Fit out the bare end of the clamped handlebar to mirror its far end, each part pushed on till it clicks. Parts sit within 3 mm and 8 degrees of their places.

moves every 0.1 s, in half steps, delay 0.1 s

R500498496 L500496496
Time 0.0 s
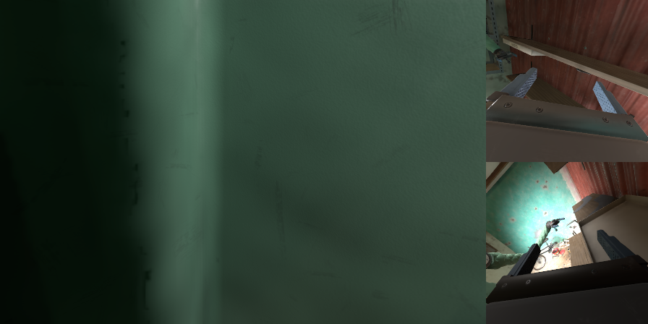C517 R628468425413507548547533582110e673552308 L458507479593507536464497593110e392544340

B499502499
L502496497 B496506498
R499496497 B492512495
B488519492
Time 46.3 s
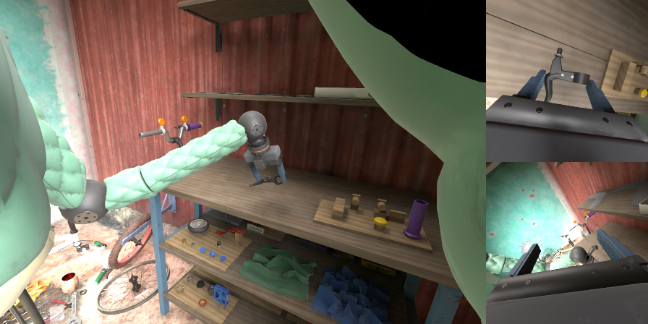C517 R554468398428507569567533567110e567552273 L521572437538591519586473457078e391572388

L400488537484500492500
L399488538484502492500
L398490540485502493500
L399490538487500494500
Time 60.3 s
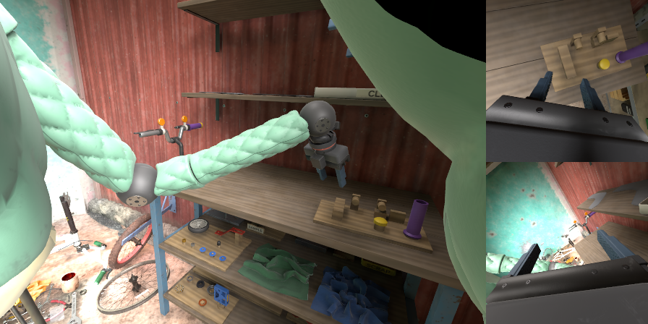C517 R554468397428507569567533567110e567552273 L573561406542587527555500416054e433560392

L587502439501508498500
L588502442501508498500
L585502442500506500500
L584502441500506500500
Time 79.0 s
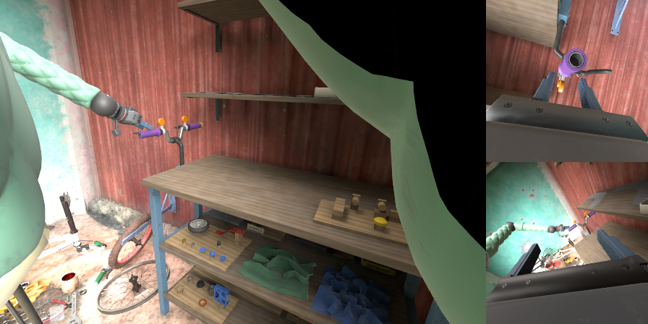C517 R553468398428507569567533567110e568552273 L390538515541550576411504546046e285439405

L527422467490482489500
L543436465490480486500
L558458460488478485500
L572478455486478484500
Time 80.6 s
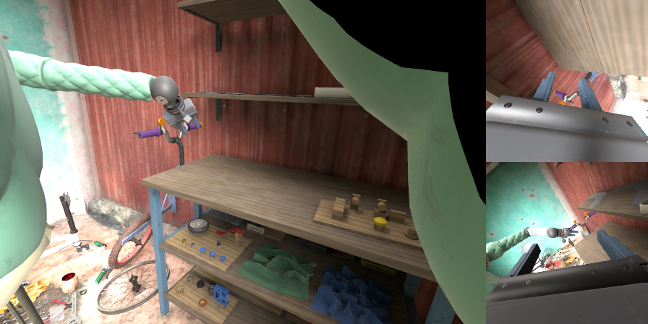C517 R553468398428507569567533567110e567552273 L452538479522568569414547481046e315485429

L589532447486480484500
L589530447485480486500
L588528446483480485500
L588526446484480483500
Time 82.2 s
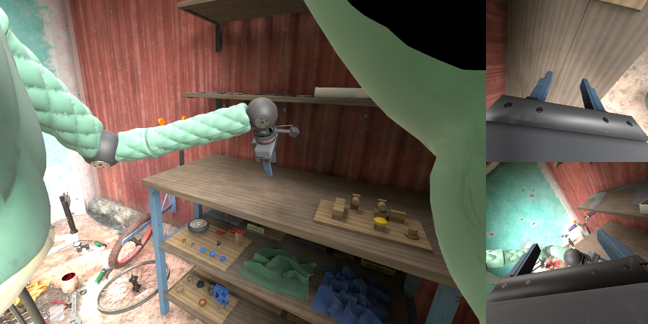C517 R554468398428507569567533567110e567552273 L528561434524587543475549416054e393545421

L584510441483476482500
L583510443483476482500
L581512445483478482500
L580510444483478482500
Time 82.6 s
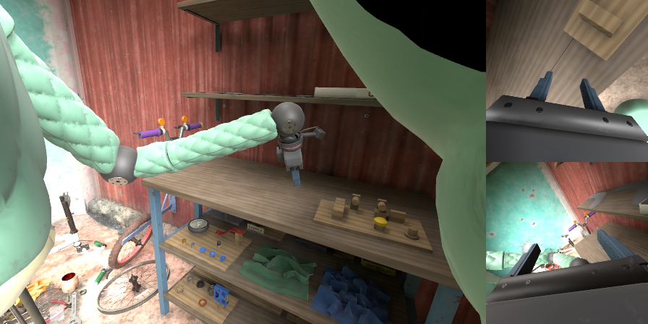C517 R554468398428507569567533567110e567552273 L549565420529589535499537407054e415555406

L581508445483476482500
L581508445483476482500
L583510443483478482500
L580510444483478482500
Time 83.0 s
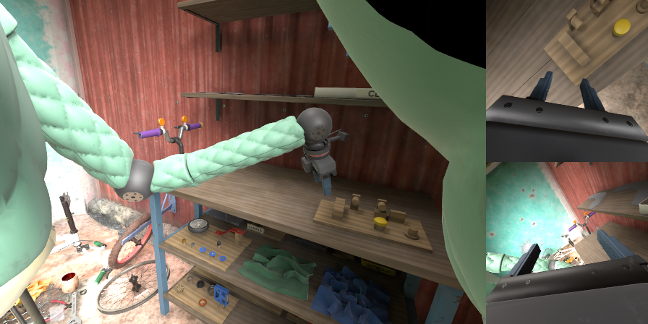C517 R554468397428507569567533567110e567552273 L567568408535589529520524405054e431561392

L578510447484476483500
L579512445483476482500
L570510452485480486500e560502448
L558508460489484488500e549498460
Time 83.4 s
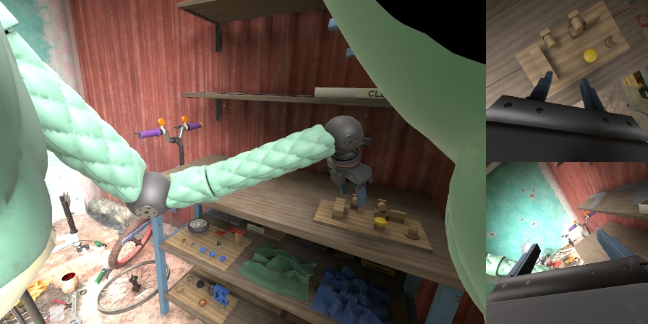C517 R554468397428507569567533567110e567552273 L585571396541588524538508408054e444563379

L539506475492490490500
L523504481495494492500
L511502490498496496500
L503498495
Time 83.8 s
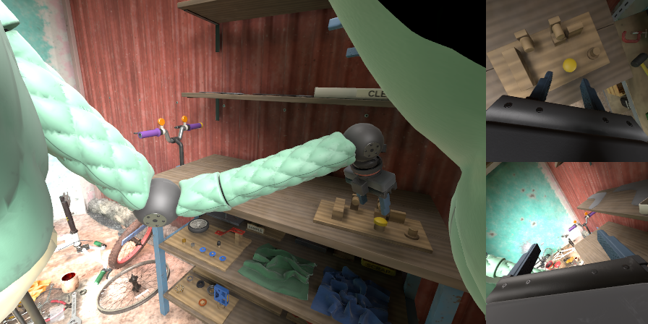C517 R554468397428507569567533567110e567552273 L593573391544587523544501410054e448563374

L501498498498500499500
hold
hold
hold
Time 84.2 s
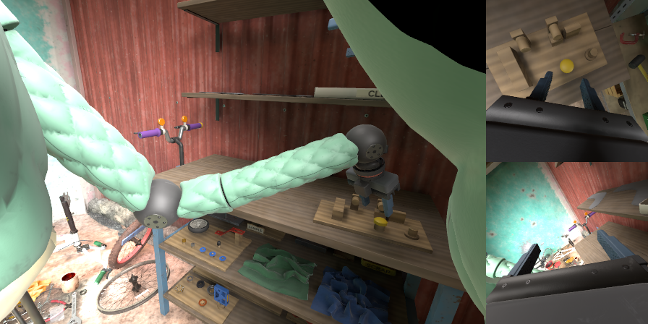C517 R554468397428507569567533567110e567552273 L594573391544587522545500411054e449563373

hold
L496496500
L493496503
hold
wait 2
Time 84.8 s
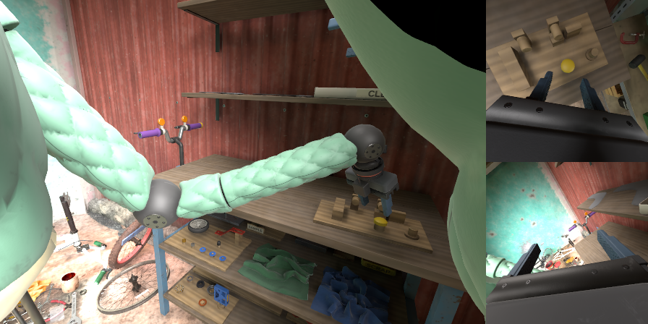C517 R554468397428507569567533567110e567552273 L594573391544587522545500411054e449564374

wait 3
L499500502
L503506502
L511516505500498500500
L520528510
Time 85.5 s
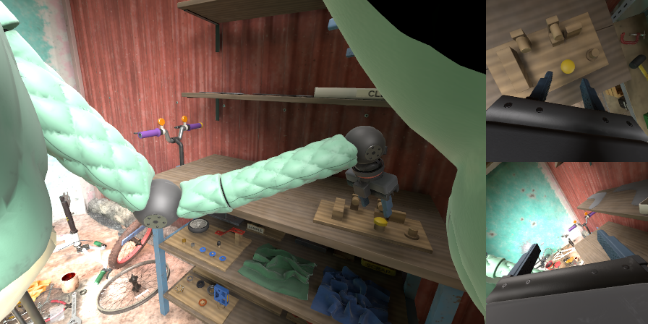C517 R554468397428507569567533567110e567552273 L595575392544587522546500411054e450563373

L525536513499498502500
L525538513
L521532511
L514526508502500501500
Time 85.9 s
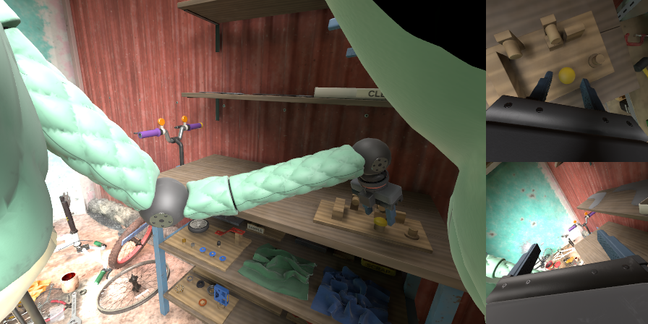C517 R554468397428507569567533567110e567552273 L601584395543588522546500411054e454562372

L507516504
L502506501500500500500
hold
hold
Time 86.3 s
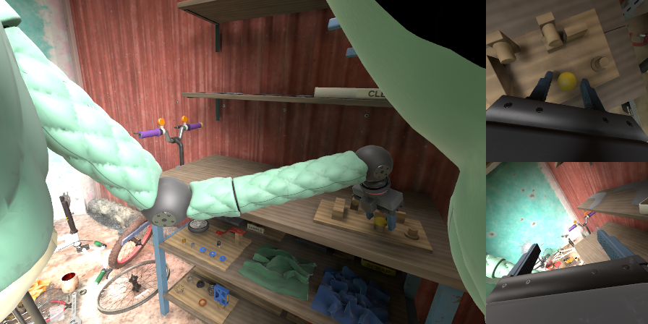C517 R554468397428507569567533567110e567552273 L602586395542588523546500411054e455561372

L498498499500500500460
L498498499500500500460
L497496501500500500460
L497496501500500500460
L497496501500500500490
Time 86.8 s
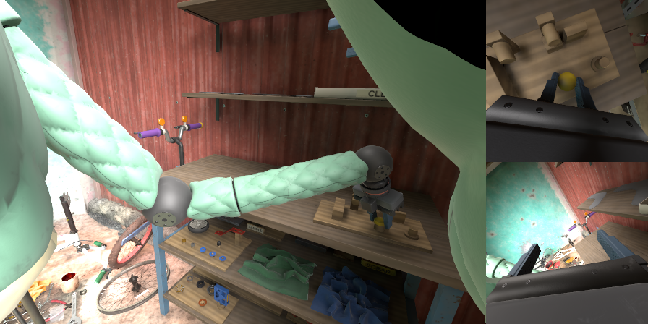C517 R554468397428507569567533567110e567552273 L602586395542588523547500411032e455561372

L498496499500500500490
L498496499500500500490
L497492498
L496486500
L497476501
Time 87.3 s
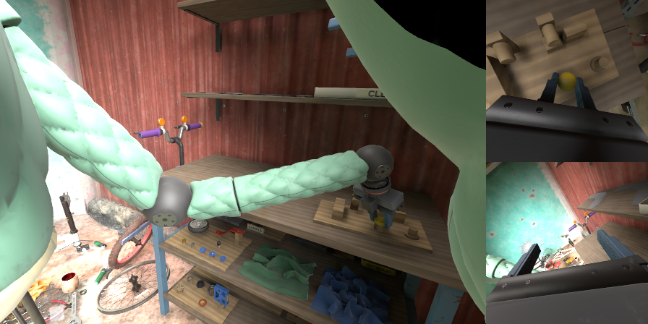C517 R554468397428507569567533567110e567552273 L602585395542588523547501411032e455561372

L497468501
L498462499
L498464499
L497474501
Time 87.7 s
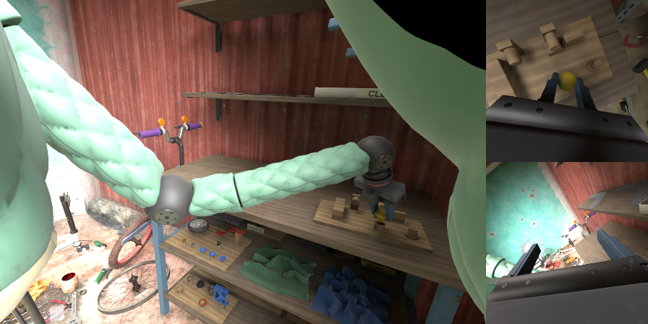C517 R554468397428507569567533567110e567552273 L602579395542588522546500411032e456560373

L497484501
hold
hold
hold
L493496500
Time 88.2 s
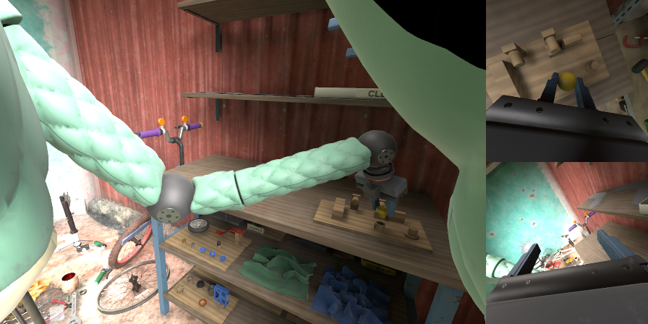C517 R554468397428507569567533567110e567552273 L602577395542588523547501411032e456559373

L488492504502502501500
L474486512503506502500
L460482520507510504500
L439480530511514509500e467494545
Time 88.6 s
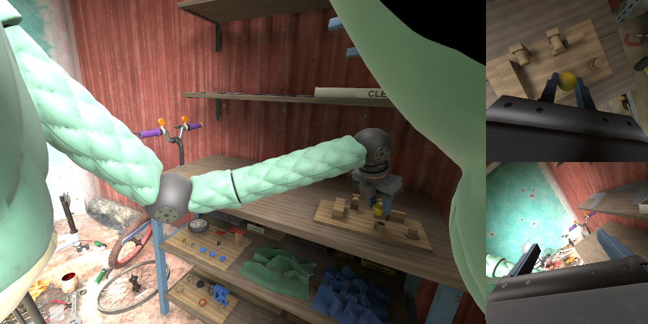C517 R554468397428507569567533567110e567552273 L597575398541588523543504410032e452560376

L426480536513516513500e456492555
L414484541514520516500
L408488542516522517500
L405488542516522517500
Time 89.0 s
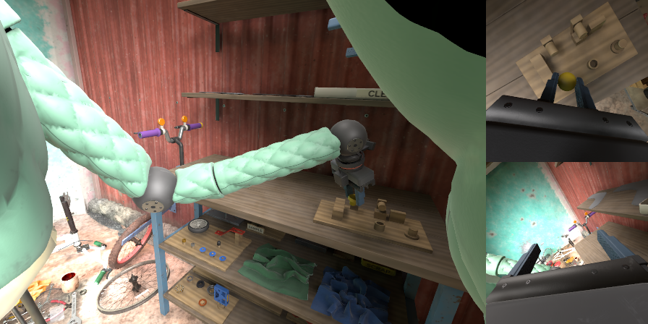C517 R554468398428507569567533567110e567552273 L580572406536589528528518406032e439560388

L405488542518522516500
L403490543518522516500
L405492542516522517500
L405490542516522517500
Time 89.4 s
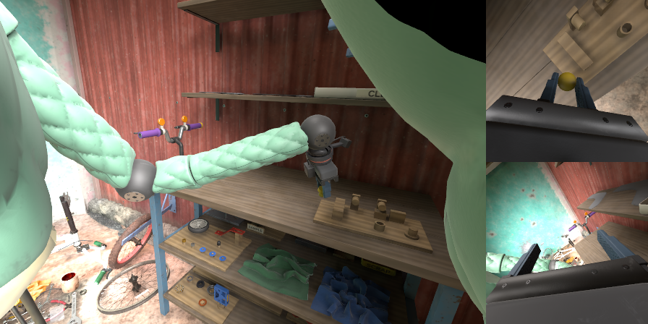C517 R554468397428507569567533567110e567552273 L560571415530589534509532406032e422558400

L404490544517522518500
L405490542517520518500
L406490541517520515500
L405488542517522515500
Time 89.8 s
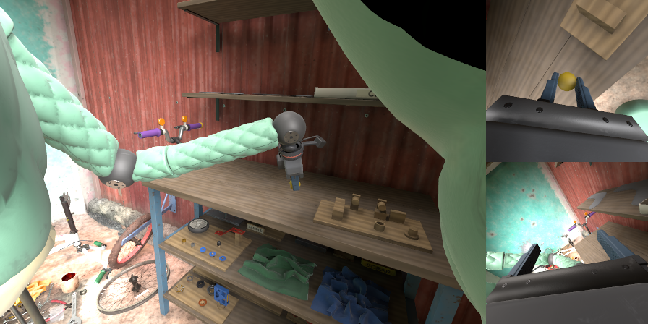C517 R554468397428507569567533567110e567552273 L539569425525588541490545411032e404553411

L406490541516522517500
L405490542517522518500e417456547
L409490540516522517500
L405488542516522517500
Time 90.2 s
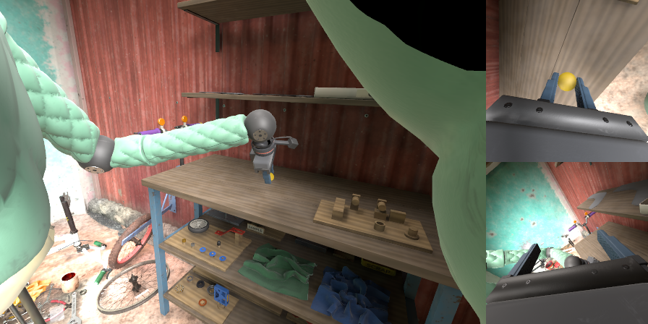C517 R554468398428507569567533567110e567552273 L519567434522585548469553421032e384544421

L406488541517522515500
L406488541518522516500
L407488539517522518500
L406488541517522518500
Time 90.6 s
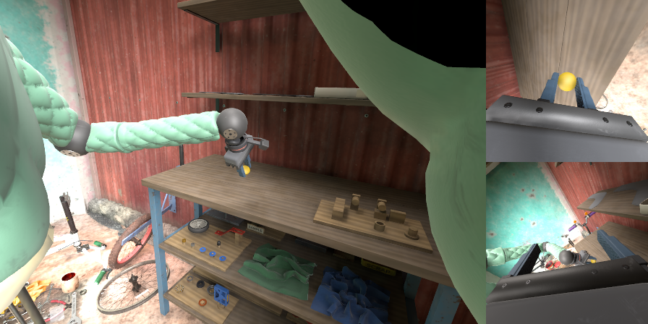C517 R553468398428507569567533567110e567552273 L499565443521581555450557435032e363533427

L408488542518522516500
L410488538517520515500
L410488536516520517500
L407488539517522518500
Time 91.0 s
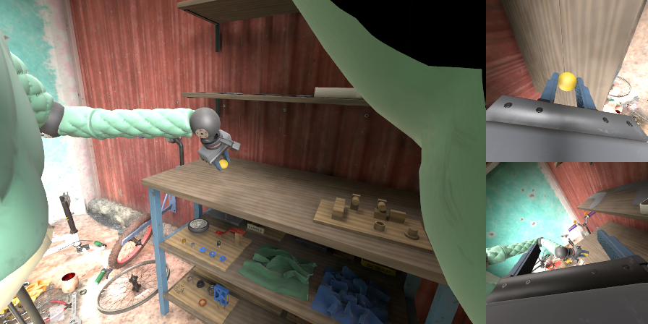C517 R553468398428507569567533567110e567552273 L479563452520576562434557451032e342519429

L410486538518522516500
L409486540517522515500
L410486538517522515500
L410488538517522518500
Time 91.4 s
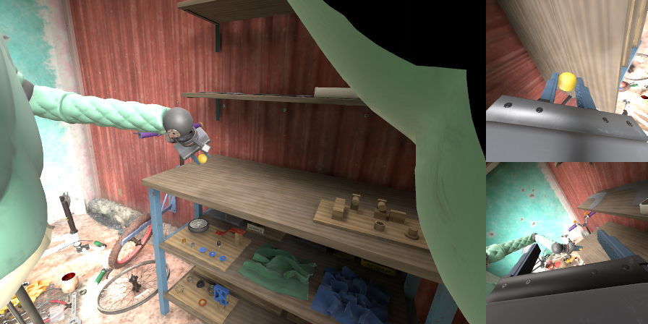C517 R553468398428507569567533567110e567552273 L459561461523570567421554471032e322502428

L410488538517522518500
L410486538518522516500
L412486535517522515500
L410486536517522515500
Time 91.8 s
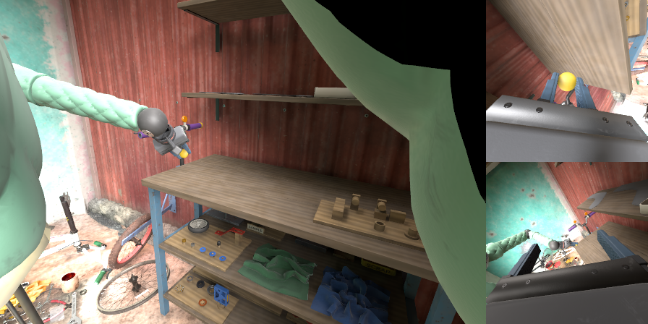C517 R553468398428507569567533567110e567552273 L439559470526564572411545492032e306483423

L410486538517522515500
L410486538517522518500
L411486537517522518500
L410486536518522516500
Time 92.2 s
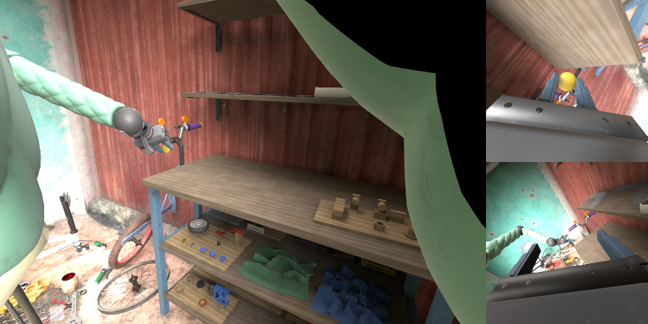C517 R553468398428507569567533567110e567552273 L422557478530559575407535510032e297468418

L411486537517522515500
L409486537517522515500
L410486536518522516500
L412486535518522516500e479452473
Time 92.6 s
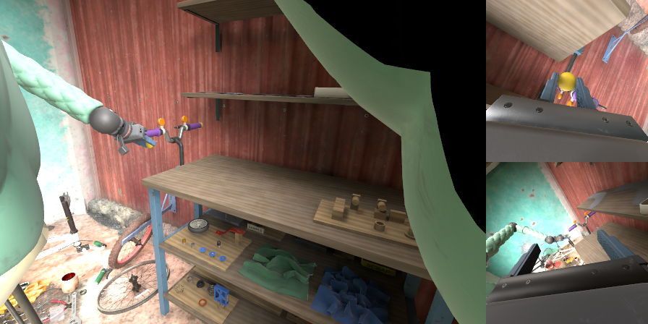C517 R553468398428507569567533567110e567552273 L400554487537552577407520532032e288445410

L416486533516520517500e484460476
L425486529515518514500
L436490524511514512500
L452492517509512508500
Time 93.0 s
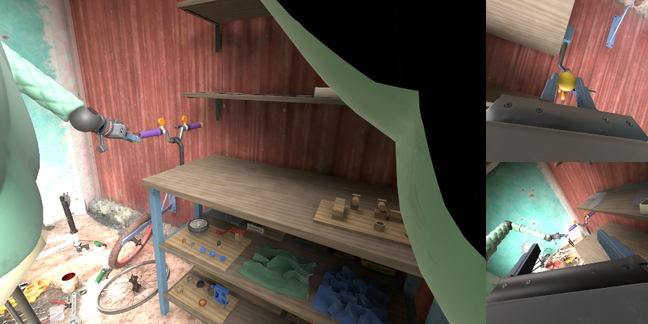C517 R553468398428507569567533567110e568552273 L384553494543548576411506546032e285435405

L468492510506508506500
L481494505505504503500
L489494503503502502500
hold
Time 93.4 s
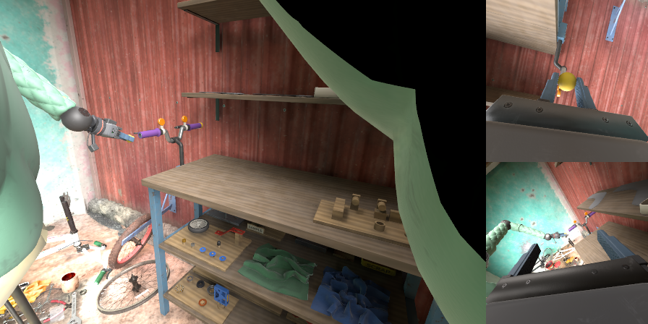C517 R553468398428507569567533567110e567552273 L379552497545547576413501550032e284433403

L497496498
hold
hold
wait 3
L503496495
